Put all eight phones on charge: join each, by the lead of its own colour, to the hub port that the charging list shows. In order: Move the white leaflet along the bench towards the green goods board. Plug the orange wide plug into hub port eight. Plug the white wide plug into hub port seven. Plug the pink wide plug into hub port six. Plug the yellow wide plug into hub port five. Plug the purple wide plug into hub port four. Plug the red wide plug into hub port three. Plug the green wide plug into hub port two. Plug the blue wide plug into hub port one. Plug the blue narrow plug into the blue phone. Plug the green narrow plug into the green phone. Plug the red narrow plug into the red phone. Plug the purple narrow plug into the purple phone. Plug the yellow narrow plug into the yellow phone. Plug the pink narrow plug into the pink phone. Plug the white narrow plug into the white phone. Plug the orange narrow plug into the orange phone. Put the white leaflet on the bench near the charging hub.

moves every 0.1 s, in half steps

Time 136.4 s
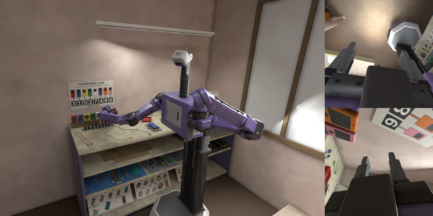C518 R387649702518494598448415504042e448641603 L544609443500600500450500587094e614595464

R571558468459546561500e479442476
R565560456459546559500
R554560439457550555500
R545560423453550551500
R533558405448552547500
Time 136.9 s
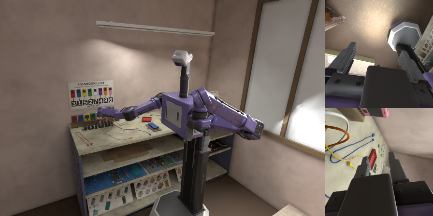C518 R401662691544536582496409542042e444627598 L544609443500600500450500587094e614595464

R523556387444552542500e485410486
R514552369439554536500e488408494
R506546352435552530500e488406501
R501538336427552523500e488404511
R499530323422552516500
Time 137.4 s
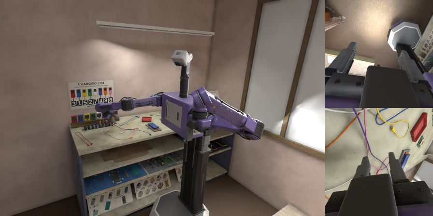C518 R404673663552577537540440569042e441608596 L544609443500600500450500587094e614595464

R498520308415554507500
R496508302409552499500e486416558
R493494312407548493500e484434575
R492482333412542489500e485454579
R491478376429532489500e489472568
